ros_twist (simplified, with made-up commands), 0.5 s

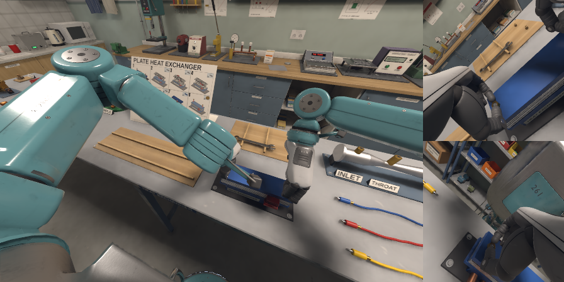R 419 -90 77, 0 0 -100, -100 -1 0, 4, tips 18 32 107, 18 58 108, 6 44 74. L 423 78 76, -1 1 -100, -100 2 1, 4, tips 18 -32 106, 18 -58 108, 6 -44 74. Base. Head 22 44. Camera 172 31 438, 67 27 -69, 38 -93 0

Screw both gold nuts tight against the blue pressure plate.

right_twist: {linear: {x: 0.004, y: 0.002, z: 0.000}, angular: {x: 0.01, y: -0.01, z: -1.32}}
right_gripper: {position: 0.000}
right_thumb: {thumb_x: 0.000, thumb_y: 0.013, thumb_z: -0.005}
right_index: {index_x: 0.002, index_y: -0.007, index_z: -0.004}
right_middle: {middle_x: 0.000, middle_y: 0.000, middle_z: -0.011}
left_twist: {linear: {x: 0.003, y: -0.003, z: -0.001}, angular: {x: 0.00, y: 0.00, z: -1.33}}
left_gripper: {position: 0.000}
left_thumb: {thumb_x: 0.000, thumb_y: -0.014, thumb_z: -0.005}
left_index: {index_x: 0.004, index_y: 0.014, index_z: -0.005}
left_middle: {middle_x: 0.000, middle_y: 0.000, middle_z: -0.011}
cmd_vel: {linear: {x: 0.000, y: 0.000}, angular: {z: 0.000}}
head: {pan: 0.00, tilt: 0.00}
